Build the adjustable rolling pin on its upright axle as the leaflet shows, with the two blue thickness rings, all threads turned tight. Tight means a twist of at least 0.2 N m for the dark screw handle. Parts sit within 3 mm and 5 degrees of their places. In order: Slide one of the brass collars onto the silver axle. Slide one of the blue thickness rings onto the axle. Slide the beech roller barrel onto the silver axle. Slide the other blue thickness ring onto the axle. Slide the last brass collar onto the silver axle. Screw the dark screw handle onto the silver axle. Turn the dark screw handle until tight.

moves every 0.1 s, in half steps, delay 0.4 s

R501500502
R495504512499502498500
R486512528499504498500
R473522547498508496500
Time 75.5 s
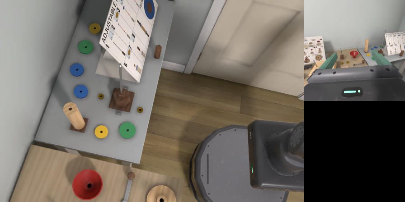C570 R554705226410507543543494590110e625624245

R463532561496512493494
R457540576493514490500
R452546587493516490484
R451550595492516489500
R452552596490516490488
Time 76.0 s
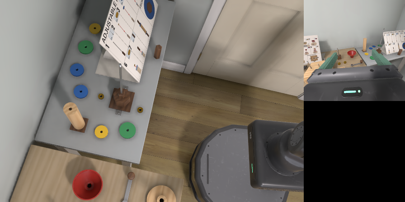C570 R548710235413511548548494588110e620625246

R455550597490516490500
R456550599489516488489
R460548599490516490500
R464548601490514490489
R467550602490514490500
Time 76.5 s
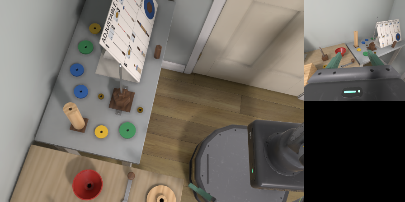C570 R535724260423523559560496580083e604628252

R469548603491514491489
R470548600491512491500
R470550600488510491496
R470550600486508491500
R470550600486506491500
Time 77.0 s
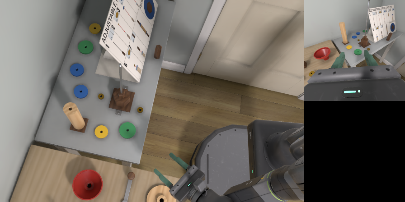C570 R524738288435536567571497571050e586632265

R470550600485504490500
R472550599483502489500
R475548593483500489500
R482546585485498490500
R489542572489496492500
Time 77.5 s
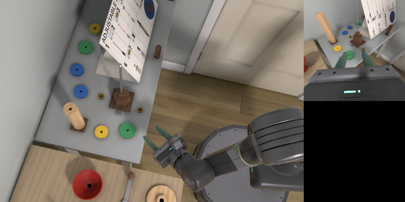C570 R514754319445552565576498565046e572637288

R493538558490498494500
R496534539493498495500
R498528522
R499518510
hold
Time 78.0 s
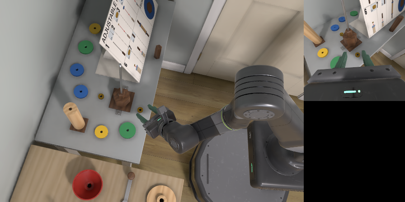C570 R510766338448563558575500566046e567642310

R500500500
hold
hold
hold
hold
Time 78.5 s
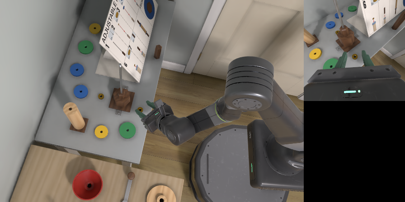C570 R509770342449564557574500567046e565645314

hold
R504496500
hold
R502498499
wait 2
R497518504
R492536507
R490542507
R492538507
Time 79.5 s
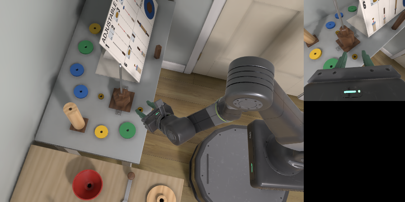C570 R510770341449564557574500567046e565645314

R495530507
R497522504
R499512503
R501508502
hold
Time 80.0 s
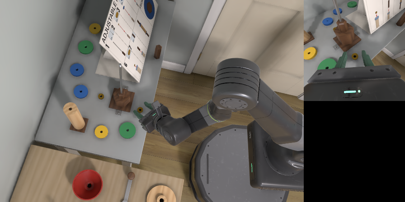C570 R507780343449564557574500567046e558654317

hold
R500498500500500500460
R502498499500500500460
R502498499500500500460
hold
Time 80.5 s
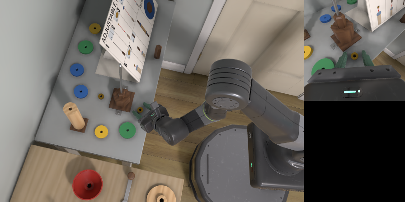C570 R507782344449564557574500567046e557656318

R502498499500500500460
hold
hold
R500494500
R500486500
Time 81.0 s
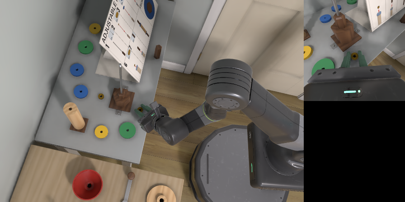C570 R507782344449564557574500567022e557656318

R502472499
R502462499
R502452499
R502450499
R502468499
hold
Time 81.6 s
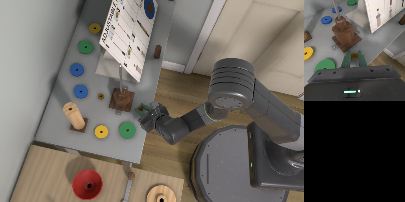C570 R507777344449564557574500567022e560652317

hold
hold
hold
R500476500
R496452502500502500500
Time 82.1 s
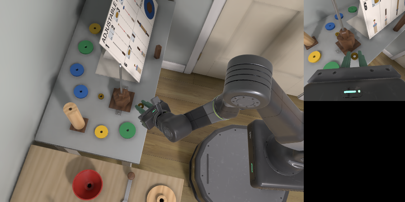C570 R507771344449564557574500567022e564646316

R494430506500506500500
R488414507500508500500
R481398508500508500500
R478388510500508500500
R479382507
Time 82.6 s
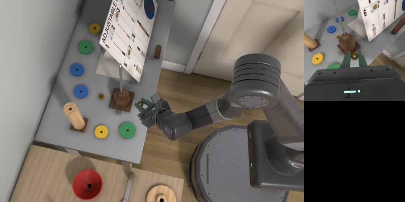C570 R506762345450564558575500566022e570640313

R481380503501498502500
R484378500503494501500
R486380499502492499500
R488388495500492500500
R492400498500490500500
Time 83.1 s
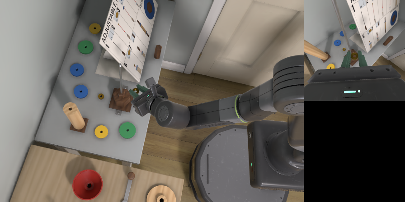C570 R500731347452565559578500563022e587625305

R491420500500490500500
R488440504500492500500
R485464510502494499500
R484482516503496501500
R491494512501498502500
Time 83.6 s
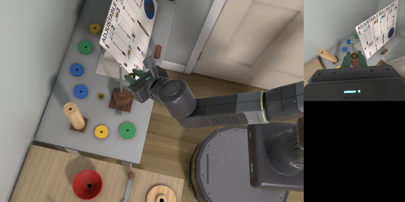C570 R496701346447565554572500570022e603617302

R497498504
hold
hold
R503498501
hold
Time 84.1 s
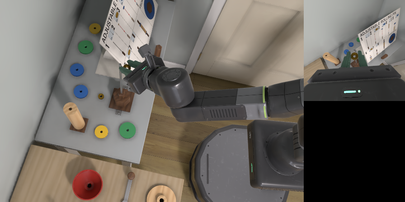C570 R493698349445564553570500572022e603617302

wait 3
R491500509
R481502519
R478504523
R482502521
R489504513
R495504507
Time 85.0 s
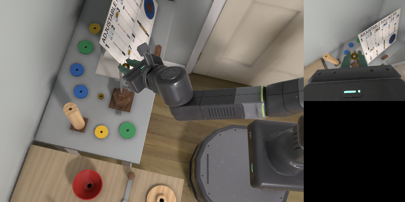C570 R490698351445564553570500572022e601618303

R499504503
R502506499
R502508499
R502508499
R502512499
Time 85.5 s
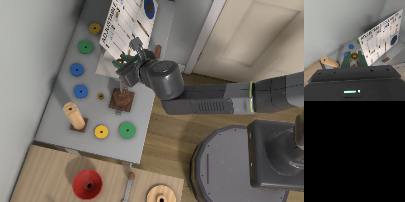C570 R487700354445564553570500572022e597619305

R504516498
R502528499
R503544501
R503564501
R502578499
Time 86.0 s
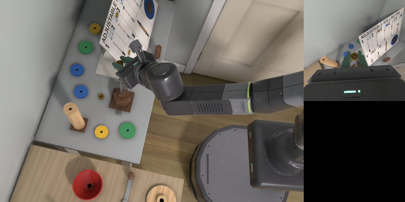C570 R487704354445564553570500572022e596620305

R502586499
R502588499
R504590498
R504590498
R502584499
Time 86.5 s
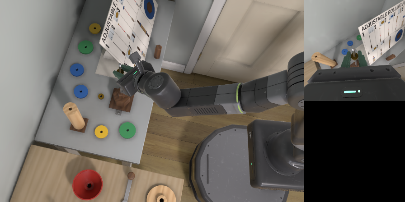C570 R487722355445564554570500571022e587626309

R502578499
R503568501
R502558499
R502546499
R502538499
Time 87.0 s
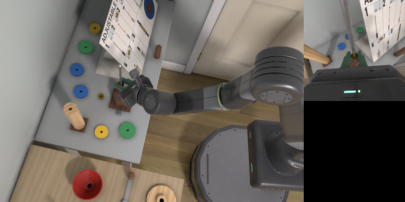C570 R487746354445564554570500572022e574637316

R502526499
R502516499
R502508499
hold
hold
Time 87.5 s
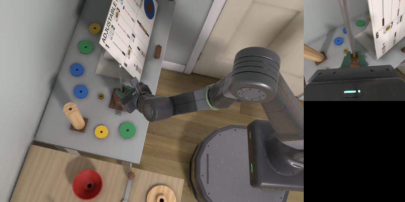C570 R487760354445564553570500572022e567644319

R502498499500500500524
hold
hold
hold
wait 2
R504496498
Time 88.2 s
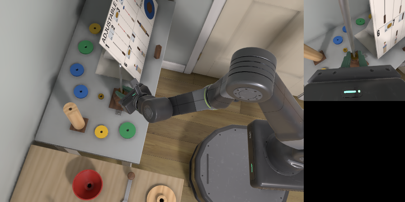C570 R487760354445564553570500572022e567645320

R512488489
R523476476
R536462462
R538452452500502500503
R513452452500506500500
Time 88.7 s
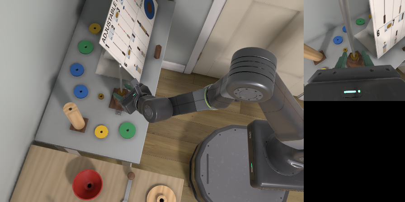C570 R488760353445564553570500572046e567644319

R483458457500512500508
R465466460500514500500
R459466466498514501505
R453464473498518501500
R445462482498520501506
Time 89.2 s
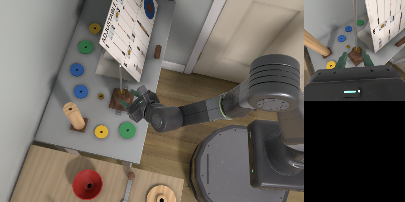C570 R492748342447564556573500568054e574636308

R432456505500522500500
R423452530500524500505
R420462550498520501500
R421480568498514501506
R425504579497506499500
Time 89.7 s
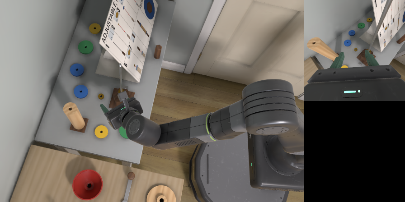C570 R477738337457565563584501555065e569639297

R428526582497498499500
R436546583499490498500
R446558581499486498500
R457568580499486498500
R464574576500488500500
